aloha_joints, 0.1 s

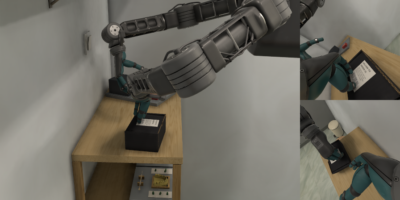R joints 73 12 -83 59 99 -92 12, 491 -12 1052, -79 -18 -59, 39 59 -71, 83, tips 14 -2 125, 21 96 126, 4 96 125, -13 96 122. L joints 56 58 -89 112 79 -29 -43, 442 119 953, 23 -8 -97, -8 99 -10, 25, tips 14 -27 125, 21 -67 125, 4 -67 125, -12 -68 121. Torso joints 494. Base. Camera 86 1262 1473, 25 -90 -35, -96 -27 -1
[0.978, 1.006, -1.545, 1.949, 1.386, -0.513, -0.745, 0.26, 0.014, -0.027, 0.125, 0.021, -0.067, 0.125, 0.004, -0.067, 0.125, -0.012, -0.068, 0.121, 1.273, 0.207, -1.443, 1.032, 1.733, -1.602, 0.214, 0.86, 0.014, -0.002, 0.125, 0.021, 0.096, 0.126, 0.004, 0.096, 0.125, -0.013, 0.096, 0.122, 0.494, 0.000, 0.000, 0.000]

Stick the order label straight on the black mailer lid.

[0.965, 1.004, -1.533, 1.956, 1.418, -0.483, -0.764, 0.27, 0.015, -0.026, 0.124, 0.021, -0.067, 0.126, 0.004, -0.067, 0.125, -0.012, -0.068, 0.121, 1.273, 0.208, -1.443, 1.034, 1.733, -1.603, 0.214, 0.86, 0.015, -0.002, 0.125, 0.021, 0.096, 0.126, 0.004, 0.096, 0.125, -0.013, 0.096, 0.122, 0.494, 0.000, 0.000, 0.000]
